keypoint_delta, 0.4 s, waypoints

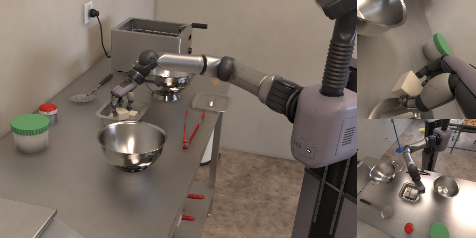R -150 681 1464, -7 100 -5, -81 -9 -58, 21, tips 12 15 105, 12 59 105, 6 36 61, -8 34 55. Camera 765, 3 43 90, 100 -6 0

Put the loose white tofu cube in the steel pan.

R516506563497501498504501503t500501500i500498499m500500500r500500500
